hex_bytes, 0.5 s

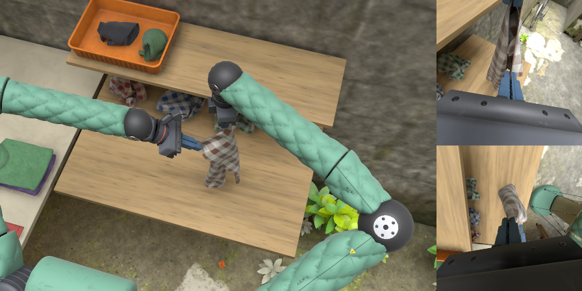R 24 1224 715, 0 100 0, 10 0 -99, 3. L -55 1317 689, 78 63 2, 3 -1 -100, 2. Base. Camera 1705, 0 89 46, 100 -1 0

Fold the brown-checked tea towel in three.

96E7FE8037FF7EDB5FF9495694B868ACB6F3567FFF800800800
